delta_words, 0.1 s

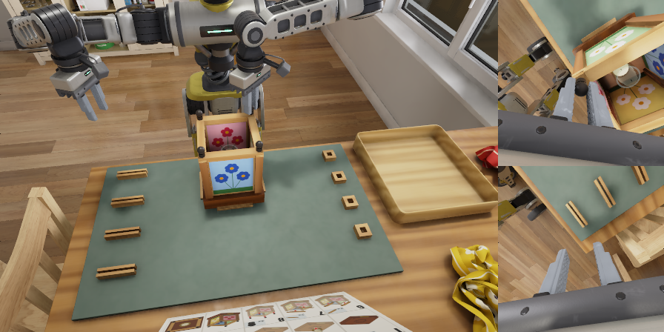R -378 449 577, 0 100 -1, -27 -1 -96, 34. L 4 487 638, 1 100 0, -60 0 -80, 17. Base. Camera 732, 0 75 66, 100 0 0

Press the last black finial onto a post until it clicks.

R right 0 L down 7 close 17 B500500500
